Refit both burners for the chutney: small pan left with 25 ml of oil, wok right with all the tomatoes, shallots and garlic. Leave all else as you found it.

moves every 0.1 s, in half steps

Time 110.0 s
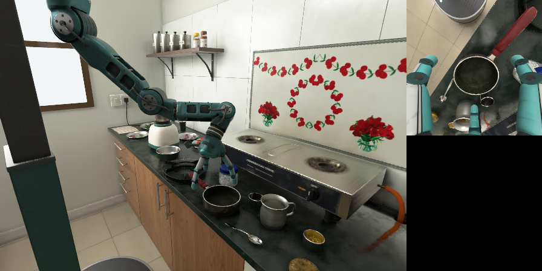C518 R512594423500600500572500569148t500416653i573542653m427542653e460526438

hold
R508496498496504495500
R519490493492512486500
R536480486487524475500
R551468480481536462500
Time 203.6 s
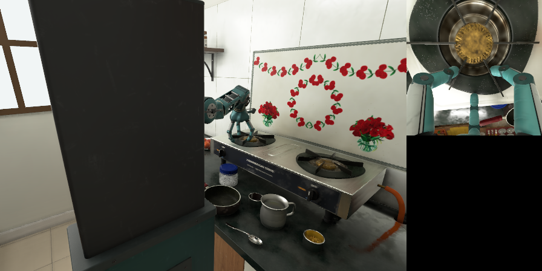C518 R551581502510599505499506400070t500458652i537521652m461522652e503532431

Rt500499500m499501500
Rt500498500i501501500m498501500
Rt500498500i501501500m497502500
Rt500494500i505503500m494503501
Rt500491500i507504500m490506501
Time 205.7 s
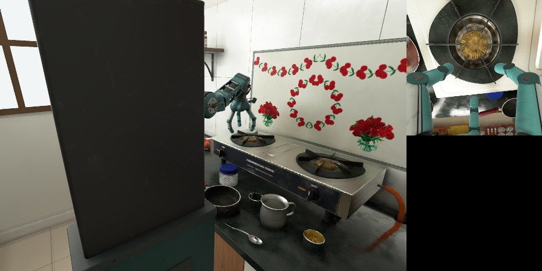C518 R551568502511599506499506400090t500447653i546526653m453527652e504528432

hold
hold
R487500476t500503500i498499500m503498500
R476502451502500501500t500508500i493496500m507496500
R466506428t500512500i490494500m511494500
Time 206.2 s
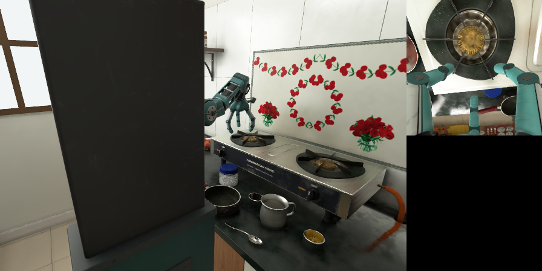C518 R549568498511599507499507400085t500450653i544525653m456525652e503537429

R459508416t500512500i490494500m510494500
R453514405501498502500t500512500i489494500m510494500
R453520403501498502500t500502500i497498500m502499500
R453528403501500502500t500509498i488493497m511493498
R453534403501500502500t500504500i497498500m502499500
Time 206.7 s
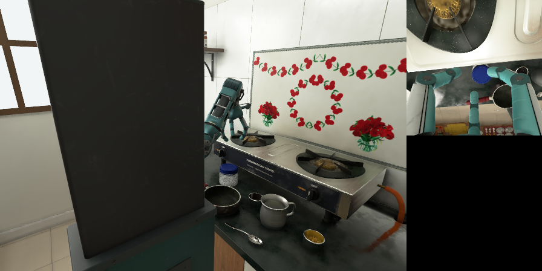C518 R537572474511599510499510400058t500463652i531518652m467519652e498562416

R453538403t500504500m504498500
R453540405501498502500t500506499i492495498m508496498
R454542407t500499500i501500500m500500501
R454546407
R455546409501500502500t500497501
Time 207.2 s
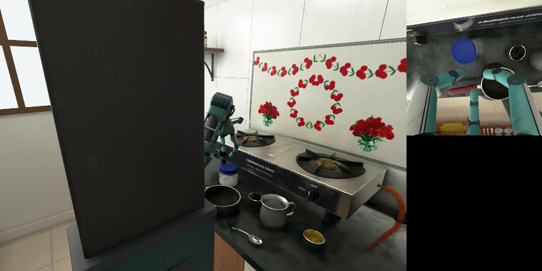C518 R525583448511599511500511401046t500468652i527515652m473516652e488580399

R454544407
R454544407501500502500
R454546407501498502500
R457542412501498502500
R463538423501500502500
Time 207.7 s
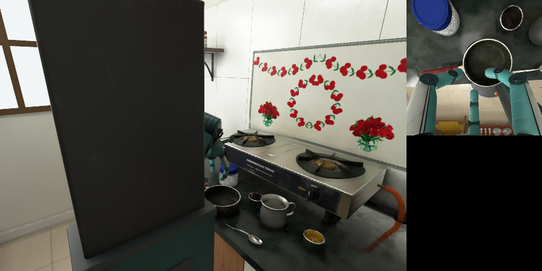C518 R513595424510599513501513401050t500467652i529517652m471517653e472592379

R471530439501500502500
R477522454
R486514471
R491510484501500502500
R495506491
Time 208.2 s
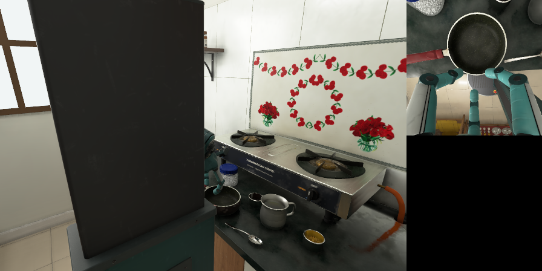C518 R508600413509599514501514401050t500467652i529517652m471517653e462595372

hold
hold
hold
R503520503498502494500
R505544505495502489500
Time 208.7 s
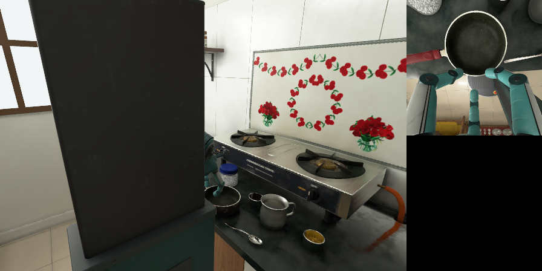C518 R508603413511598513500513401050t500467652i529517652m471517653e460596371

R505558505494502487500
R508558506497504488500
R508548506498502492500
R507536504
R504524501
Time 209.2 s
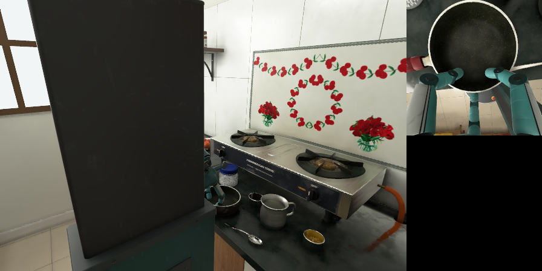C518 R510616414518598510500510401050t500467652i529517652m471517653e449596367

R502514501
R501506502
R500504500
hold
hold
hold
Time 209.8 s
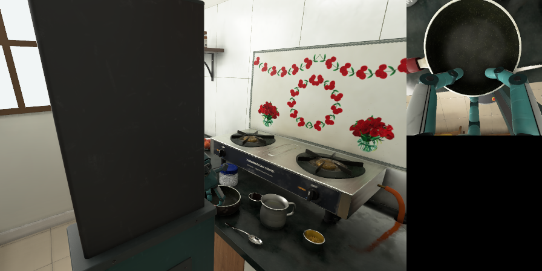C518 R510617414518598511500511401050t500467652i529517652m471517653e448596366

R498500499t500505500i496498500m505497500
R496500499
R495500497t500505500m505497500
R495500497t500505500i496498500m505497499
R495500497t500505500i496498500m505497499
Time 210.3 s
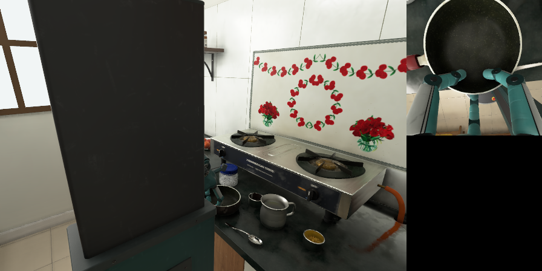C518 R509617414518598511500511401037t500474652i524514652m477513652e447596366

R495502497t500505500m505497500
R495502497t500505500i496498500m504498500
R495502497t500505500i496498500m504498500
R495500497t500505500m504497500
R495500497t500505500i496498500m504498500
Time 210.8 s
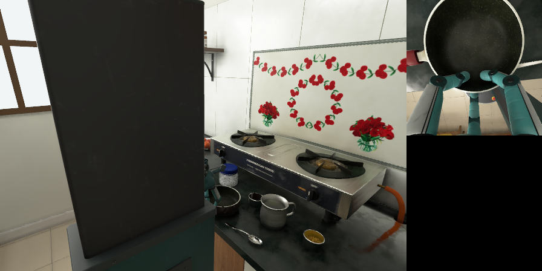C518 R508618413518598511500511401024t500482652i519511652m483510652e446596365

Rt500505500i496498500m504498500
Rt500505500i496498500m504498500
Rt500505500i496498500m504497500
Rt500505500i496498500m500500499
Rt500505500i496498500m500500499
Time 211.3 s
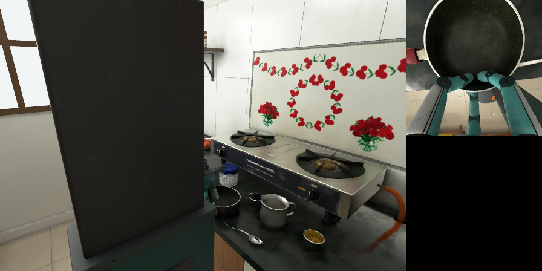C518 R508618413518598510500511401013t500489653i514508652m485508653e445596365

Rt500505500i496498500
Rt500505500i496498500
R500500500t500504500i496498500
Ri496497500
Ri495497500
